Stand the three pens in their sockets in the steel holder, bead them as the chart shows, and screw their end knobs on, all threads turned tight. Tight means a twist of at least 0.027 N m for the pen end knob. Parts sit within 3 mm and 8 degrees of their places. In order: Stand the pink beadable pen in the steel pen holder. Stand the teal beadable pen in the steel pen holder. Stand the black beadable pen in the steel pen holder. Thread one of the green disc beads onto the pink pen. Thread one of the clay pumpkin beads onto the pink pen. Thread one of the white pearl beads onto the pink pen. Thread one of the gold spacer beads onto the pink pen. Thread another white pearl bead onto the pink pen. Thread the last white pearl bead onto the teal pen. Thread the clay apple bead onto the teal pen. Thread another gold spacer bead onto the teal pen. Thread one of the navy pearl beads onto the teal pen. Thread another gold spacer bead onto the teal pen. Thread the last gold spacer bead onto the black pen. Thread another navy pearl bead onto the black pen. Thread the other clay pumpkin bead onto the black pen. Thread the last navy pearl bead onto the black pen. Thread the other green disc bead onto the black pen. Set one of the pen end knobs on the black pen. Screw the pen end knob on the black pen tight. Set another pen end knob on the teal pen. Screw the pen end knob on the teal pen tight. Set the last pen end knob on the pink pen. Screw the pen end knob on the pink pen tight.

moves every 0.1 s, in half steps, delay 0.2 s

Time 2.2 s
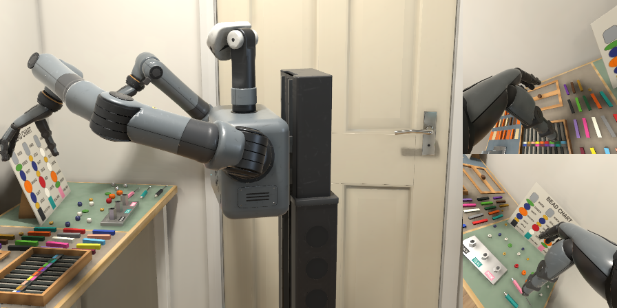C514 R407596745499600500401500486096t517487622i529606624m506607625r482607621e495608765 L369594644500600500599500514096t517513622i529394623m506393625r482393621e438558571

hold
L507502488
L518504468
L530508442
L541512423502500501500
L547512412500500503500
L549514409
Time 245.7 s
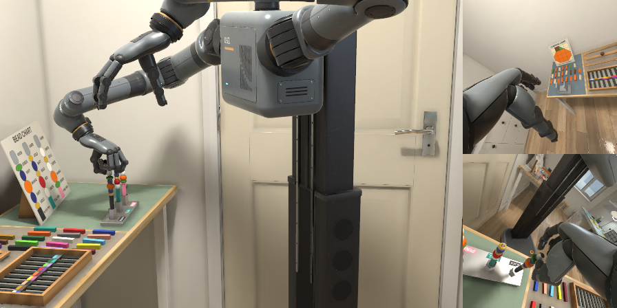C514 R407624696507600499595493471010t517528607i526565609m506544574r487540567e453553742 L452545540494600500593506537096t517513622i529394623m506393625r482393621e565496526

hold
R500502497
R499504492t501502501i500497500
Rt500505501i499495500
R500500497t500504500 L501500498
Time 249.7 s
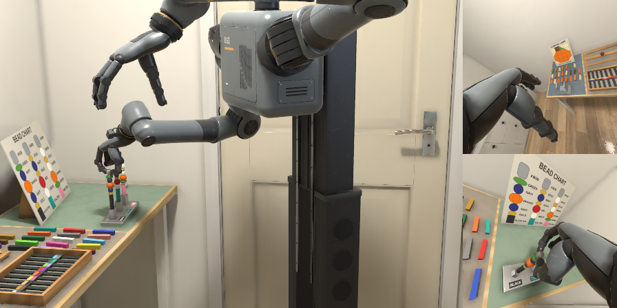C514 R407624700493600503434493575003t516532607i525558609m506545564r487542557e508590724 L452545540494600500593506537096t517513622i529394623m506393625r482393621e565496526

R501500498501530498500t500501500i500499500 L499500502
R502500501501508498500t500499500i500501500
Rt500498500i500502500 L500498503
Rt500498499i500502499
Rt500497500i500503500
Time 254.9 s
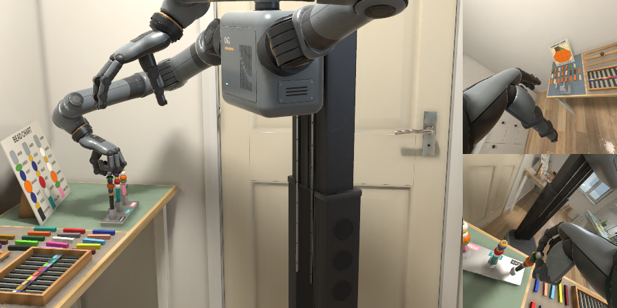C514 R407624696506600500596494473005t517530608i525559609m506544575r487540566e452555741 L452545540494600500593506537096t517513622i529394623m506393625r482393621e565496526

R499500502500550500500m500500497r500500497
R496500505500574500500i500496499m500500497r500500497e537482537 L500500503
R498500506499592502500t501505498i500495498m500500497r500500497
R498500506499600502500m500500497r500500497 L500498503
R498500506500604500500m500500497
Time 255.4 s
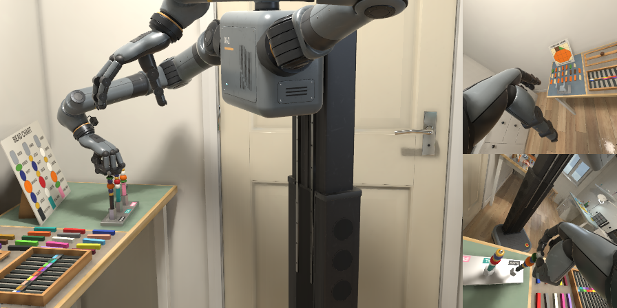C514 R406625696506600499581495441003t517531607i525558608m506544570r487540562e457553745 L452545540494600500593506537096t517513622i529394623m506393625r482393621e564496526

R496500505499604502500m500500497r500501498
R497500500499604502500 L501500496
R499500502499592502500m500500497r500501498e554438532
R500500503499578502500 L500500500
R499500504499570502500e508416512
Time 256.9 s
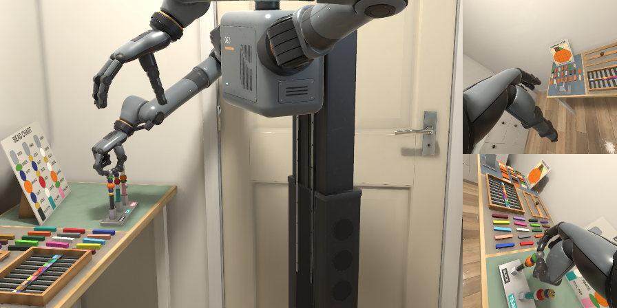C514 R406625699496600496415494447004t517532607i525558608m506545563r486542556e498547761 L452545540494600500593506537096t517513622i529394623m506393625r482393621e564496526

R503500500502600501500
R502500497502604501500
R502500497503604500500e483590387 L498502499
R502500497501602498500
R504500495501600498500
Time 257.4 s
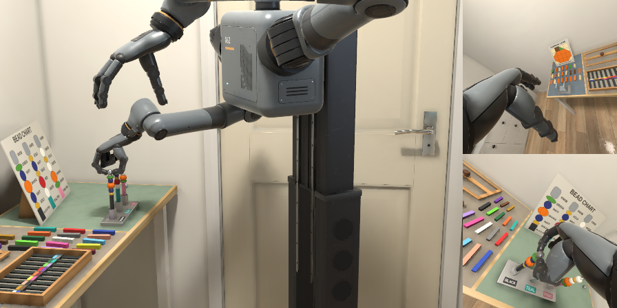C514 R407625700493600499403493522004t517532607i525558609m506545563r486542556e513582735 L453545540494600500593506537096t517513622i529394623m506393625r482393621e564496526

R504500495501586498500e445542405
R502500497501566498500t501503499i500496498e446522442
R501500498502536497500t500501500i500499500
Rt500499500i500501500
R500500503t500499500i500502500 L500498503
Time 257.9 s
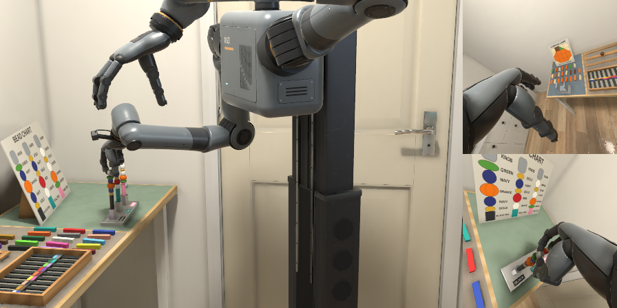C514 R408625699495600505461494592004t517531607i525558609m506545563r486542556e501596709 L452545540494600500593506537096t517513622i529394623m506393625r482393621e564496526

R500500503500500500500t500498500i500502500
R500500500t500497500i500502500 L500500500
Rt500496500i500503500
Rt500498500i500504500m500499503r500499503
Rm500498507r500498506
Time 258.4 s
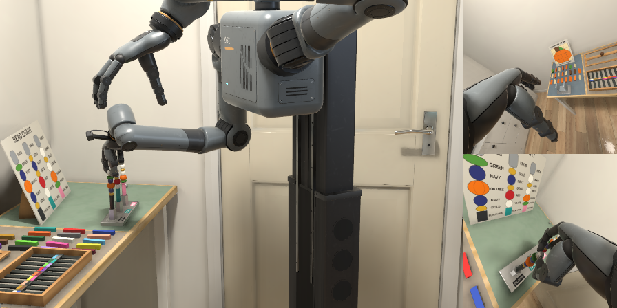C514 R408624699496600506466493594008t517529607i525561609m506545563r486542556e500596708 L452545540494600500593506537096t517513622i529394623m506393625r482393621e564496526

Rt501501500m500499508r500497507
R500500500500492500500i500501500m500499507r500499506 L501500498
R497500500500464500500m500500505r500500505 L501500498
R498500503500434500500m500500504e540472578
R498500503500408500500
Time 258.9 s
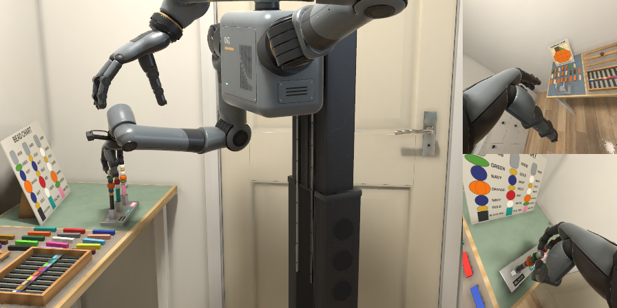C514 R408625699496600506463493593010t517527607i526565609m506543571r487540563e500596709 L452545540494600500593506537096t517513622i529394623m506393625r482393621e564496526

R498500503499392502500e553430624 L501498506
R498498503499386502500
R497498498497386500500 L500500500
R495498496497390500500e482378616
R495498496497396500500
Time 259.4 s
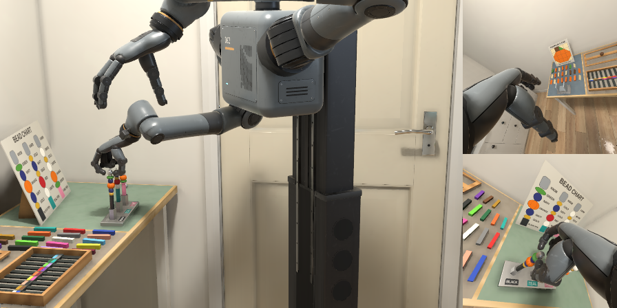C514 R407625700494600502406493532010t517527607i526565609m506543575r487540566e511581737 L452545540494600500593506537096t517513622i529394623m506393625r482393621e564496526

R497498498497414500500e437372580
R497496498497430500500e436398549
R497498498497438500500e429406531
R498498496497442500500
R498498496499450502500e392372504
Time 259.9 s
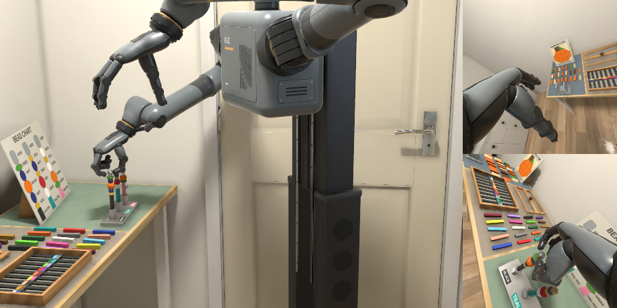C514 R406625699496600496415494447010t517527607i526565609m506543575r487540566e499550760 L452545540494600500593506537096t517513622i529394623m506393625r482393621e564496526

R496498502500460500500e412400491
R496498505501464498500 L497500500
R497496500500464500500
R501496496498464499500
R502496497498462499500
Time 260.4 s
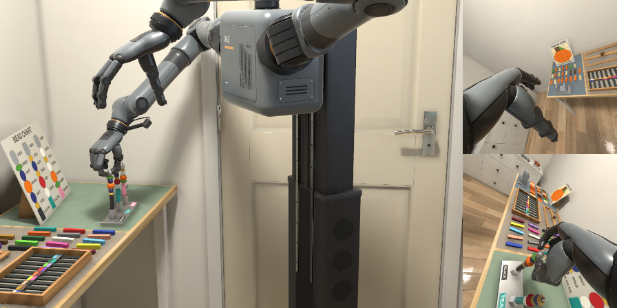C514 R405625699497600495447494416010t517527607i526565609m506543575r487540566e477524761 L452545540494600500593506537096t517513622i529394623m506393625r482393621e564495526

R501500498500436500500 L502498501
R500502497500406500500
R499502494501390498500
R501500493501386498500 L498502496
R504500495501386498500
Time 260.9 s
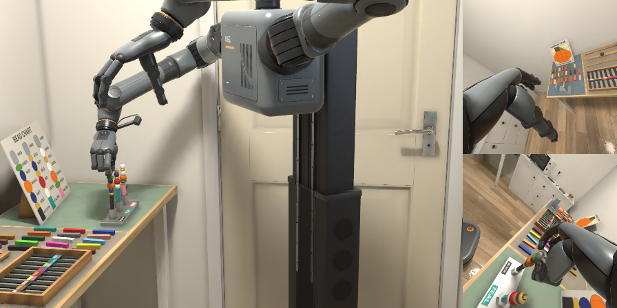C514 R406625698500600494499494400010t517527607i526565609m506543575r487540566e475541758 L453545540494600500593506537096t517513622i529394623m506393625r482393621e564496526

R504500498503386500500 L503500500
R504498501503400500500
R504498501503416500500
R502500504503448500500
L499500502
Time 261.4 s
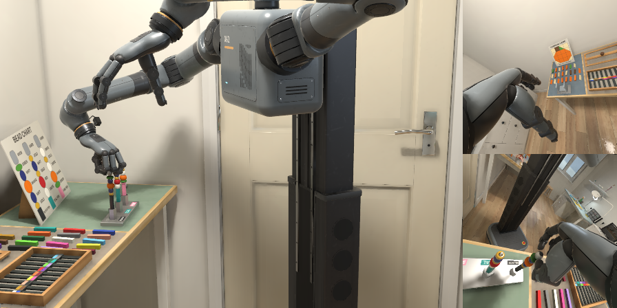C514 R407624697506600497586494450010t517527607i526565609m506543575r487540566e455553744 L452545540494600500593506537096t517513622i529394623m506393625r482393621e565496526

hold
R500500500502500501500
R500500500
Rt500501500i500498500
Rt500505500i500495500
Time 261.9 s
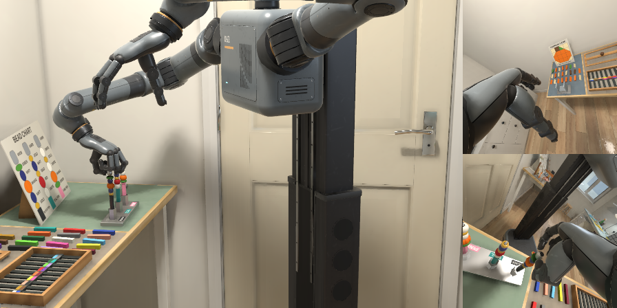C514 R407624697506600500596494471010t517527607i526565609m506543575r487540566e452554741 L452545540494600500593506537096t517513622i529394623m506393625r482393621e564496526

hold
R501500498i500495500 L503498500
Ri500495500
R500500500t500498500i500499499 L500500500
Rt501501499i500498498m500500498r500500498
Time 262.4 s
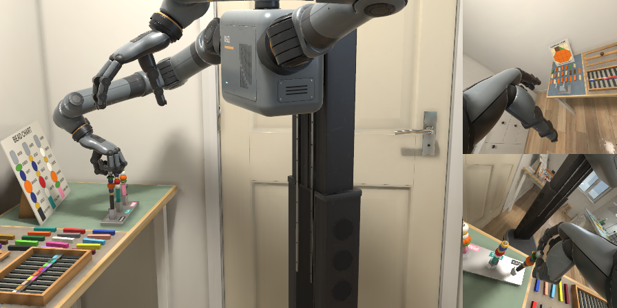C514 R407624697506600500596494471004t517531607i525560609m506543575r487540566e452554741 L452545540494600500593506537096t517513622i529394623m506393625r482393621e564496526

Rt501503498i500497497m500500497r500500497
R500500500500502500500
R498500499500522500500t500505498i499495498m500500497r500500497e506492512
R497500500500552500500m500500497r500500497
R499500502500578500500m500500497
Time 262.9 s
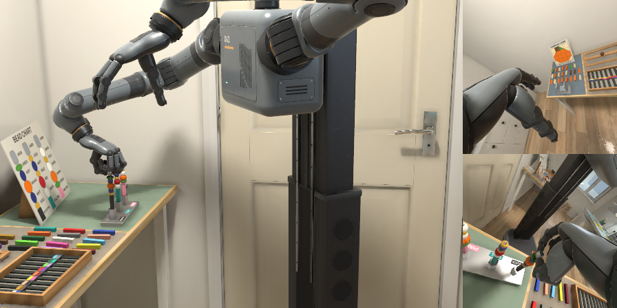C514 R407625697506600500595494470003t518531607i525559608m506543572r487540564e452554741 L452545540494600500593506537096t517513622i529394623m506393625r482393621e564496526

R499500504500594500500m500500497r500500497
R498500506500602500500t502505499m500500497
R496500505499604502500m500500497r500501497
R496500505499602502500e569446548 L500500500
R498500503499602502500m500500497r500501498 L501500498
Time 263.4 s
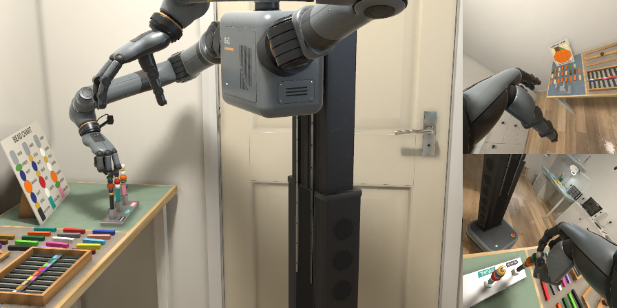C514 R406625697504600497550495414002t516532607i525558608m506544568r487540560e464549752 L452545540494600500593506537096t517513622i529394623m506393625r482393621e564496526

R499500502499588502500
R500500503499572502500e525432517
R499502504499564502500m500501499r500501499
R499502504499556502500
R500502500499540502500e487446494
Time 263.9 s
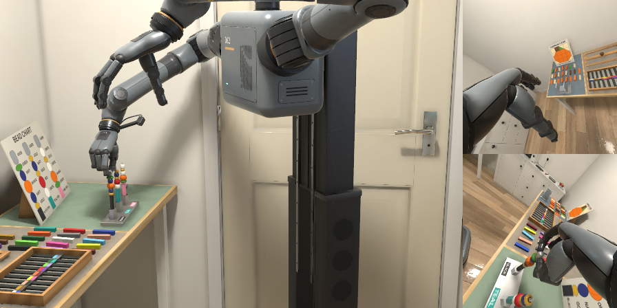C514 R405624698499600495467495406002t517532607i525558608m506544564r487542557e477532761 L453545540494600500593506537096t517513622i529394623m506393625r482393621e564496526

R502502497497528500500
R505500497497526500500e549550516
R505500504500526500500 L499498504
R501500506502526501500e568576511
R500500503500526503500e557568502 L500500500
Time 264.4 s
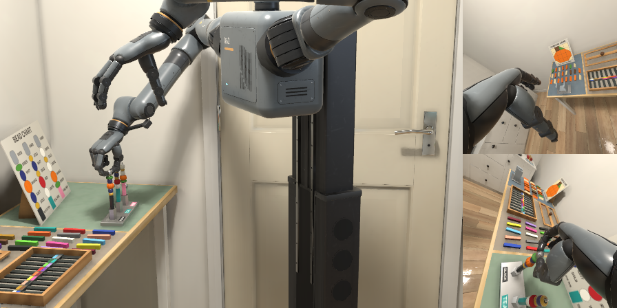C514 R405624698497600494435494424003t517532607i525558608m506545563r486542556e480525762 L452545540494600500593506537096t517513622i529394623m506393625r482393621e565496526

R500502500500528500500e551560497
R500502500500540500500e562582486
R502500501502560501500
R503500502502578501500e588640437
R503502502500590500500
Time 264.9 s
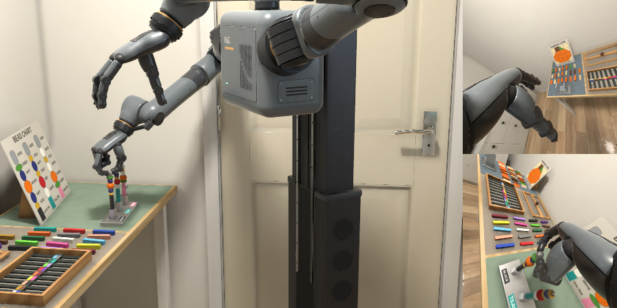C514 R405625699496600495416494446003t517532607i525558608m506545563r486542556e496545762 L452545540494600500593506537096t517513622i529394623m506393625r482393621e564496526

R504502498500598500500 L501500498
R504502495502602501500
R502502497503602500500e486596389
R502502497501602498500
R502502497501600498500
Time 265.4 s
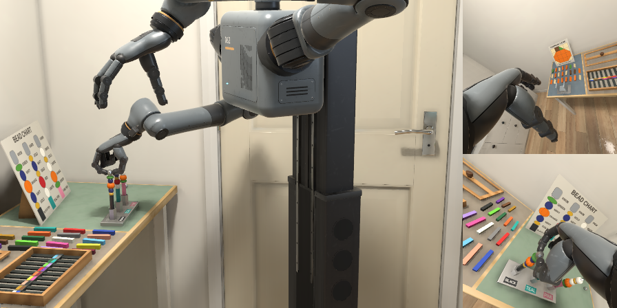C514 R407625700493600500405493530003t517532607i525558608m506545563r486542556e512580737 L453545540494600500593506537096t517513622i529394623m506393625r482393621e564496526

R504500495501588498500e446546401
R504500495502570497500t502504498i500497499
R501500498502540497500t501501500i500499500 L499500502
Rt500499500i500501500
Rt500499500
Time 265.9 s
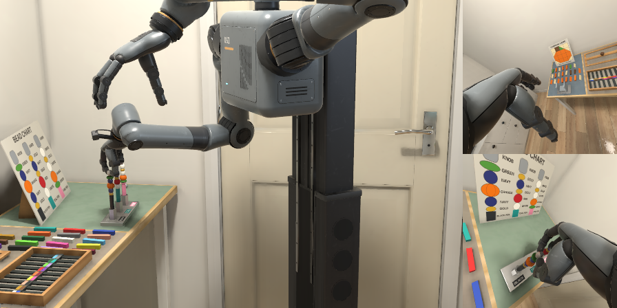C514 R408624699495600505460494592003t517532607i525558608m506545563r486542556e501596710 L452545540494600500593506537096t517513622i529394623m506393625r482393621e565496526

Rt500498500i500502500
Rt500497500i500502500
Rt500496500i500504500
Ri500504500m500500502r500499502
Rt500499500m500500506r500499505
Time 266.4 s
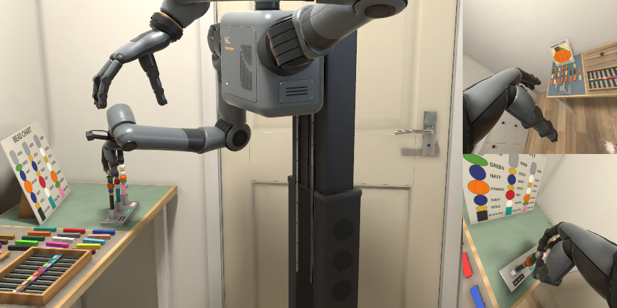C514 R408624699496600506466494594007t517529607i525560609m506545563r486542556e499596708 L452545540494600500593506537096t517513622i529394623m506393625r482393621e564496526

Ri500502500r500500506
R501500498500496500500m500500506r500499505 L501500498
R498500499500472500500m500500505r500499505 L501500498
R498500503500442500500m500499505r500499504e536478567
R498500503499418502500
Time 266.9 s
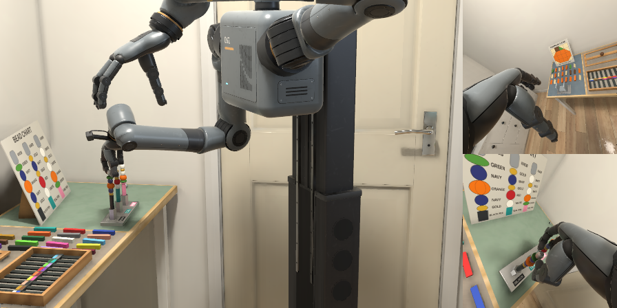C514 R408625699496600506464494593011t517527607i526565609m506544569r487542562e499596709 L452545540494600500593506537096t517513622i529394623m506393625r482393621e564496526

R499500504499404502500m500500502r500500502e551440612
R498500503499398502500 L500498503
R496500499497396500500
R495500496497396500500e501396611
R495498496499398502500
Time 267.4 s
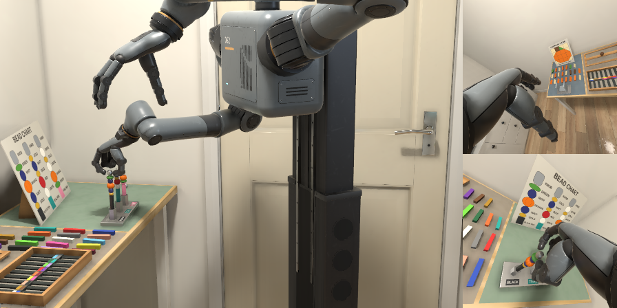C514 R407625700494600503414493551011t517527607i526565609m506544574r487541566e510584733 L452545540494600500593506537096t517513622i529394623m506393625r482393621e564496526

R497498498497406500500
R498498499497412500500e430372572 L500500500
R497498498497424500500e423388546
R497498498497440500500e429410525
R498496496498450499500e424414511
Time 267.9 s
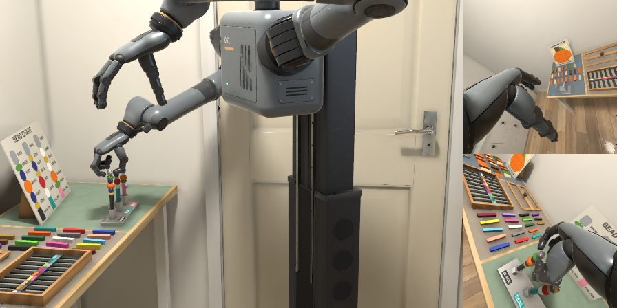C514 R406625699495600497408494461011t517527607i526565609m506544575r487541567e501552759 L452545540494600500593506537096t517513622i529394623m506393625r482393621e564496526

R498496499500454500500e422414502 L501500498
R496498502500454500500e443452495
R496500502500448500500e481526492 L499500502
R500498497498438499500
R504498495498432499500
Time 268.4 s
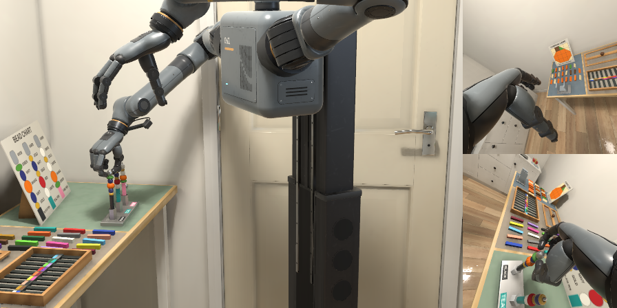C514 R405625699497600495445494417011t517527607i526565609m506544575r487541567e483532762 L452545540494600500593506537096t517513622i529394623m506393625r482393621e565496526

R502498494498418499500
R502500494501404498500
R501498493501398498500 L500500497
R502498494501396498500
R504500495501396498500e419522448 L501500498
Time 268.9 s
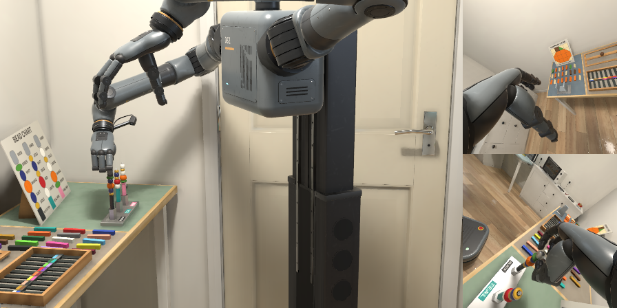C514 R406625698501600495513494401011t517527607i526565609m506544575r487541567e474547757 L452545540494600500593506537096t517513622i529394623m506393625r482393621e564496526

R504500498501396498500
R504498501503410500500
R504498501503428500500 L500500500
R503500502503456500500 L500500503
R500500503
